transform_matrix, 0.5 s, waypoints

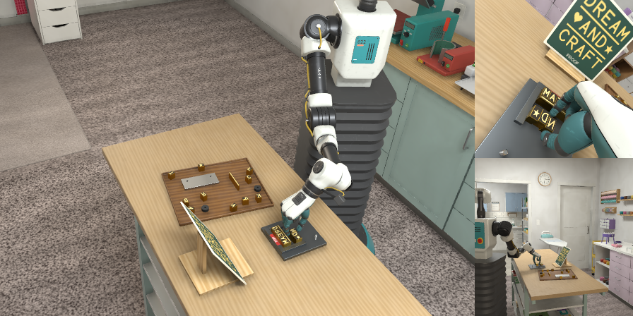R 610 -298 43, 1 -1 -100, 43 -90 2, 16, tips 16 25 124, 16 66 126, 7 45 63, -10 43 56, -22 41 51. Base. Camera 1729 -579 1204, -79 6 -61, 5 100 4
matrix: 0.901 0.434 0.012 0.610 0.434 -0.901 -0.014 -0.298 0.005 0.018 -1.000 0.043; gripper: 0.016; thumb: 0.016 0.025 0.124; index: 0.016 0.066 0.126; middle: 0.007 0.045 0.063; ring: -0.010 0.043 0.056; little: -0.022 0.041 0.051
base: 0.000 0.000 0.000

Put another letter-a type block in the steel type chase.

matrix: 0.889 0.458 0.011 0.608 0.458 -0.889 -0.013 -0.301 0.004 0.017 -1.000 0.072; gripper: 0.012; thumb: 0.015 0.028 0.124; index: 0.015 0.067 0.126; middle: 0.006 0.044 0.073; ring: -0.010 0.040 0.065; little: -0.021 0.039 0.059
